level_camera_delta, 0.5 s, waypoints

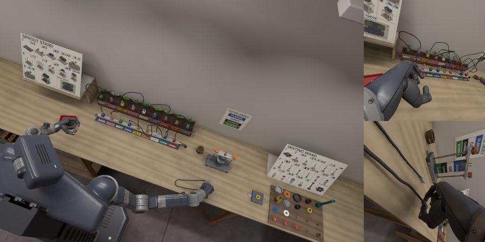R 394 1441 328, 56 81 -17, 31 -1 95, 2, tips 18 34 106, 19 58 108, 6 44 66, -10 41 58, -21 40 53. L -459 1267 650, 84 53 -12, -14 0 -99, 12, tips 18 -28 106, 17 -67 108, 6 -43 74, -10 -40 66, -22 -39 60. Base. Camera 1471, 13 85 51, 99 -15 0

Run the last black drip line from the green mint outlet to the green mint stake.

R435423537529498534498t502519488i504481487m500501497r499503498l500501498 L499500500t500500500i500500500m500500500r500500499l500501499 B500500500
